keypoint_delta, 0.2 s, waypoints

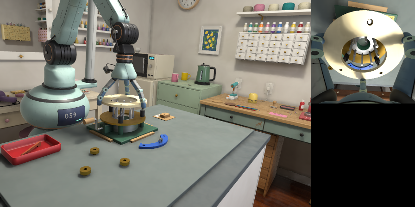R -108 209 796, 1 100 -1, 88 -1 47, 142, tips 0 -91 140, 80 46 140, -80 46 140. Base. Camera 334, 2 25 97, 100 -7 0

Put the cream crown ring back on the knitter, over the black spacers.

R500507500t502521507i464481511m533485510 B500500500
